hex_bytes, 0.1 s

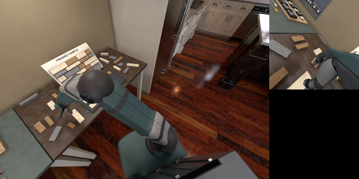R -479 663 307, 1 100 2, -95 0 32, 34, tips 15 13 124, 15 80 125, 6 44 74. Base. Camera 1573, 0 80 60, 100 0 0

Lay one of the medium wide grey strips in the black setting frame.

92584D7FC7E8802780A5E800800800800800800800800800800800800
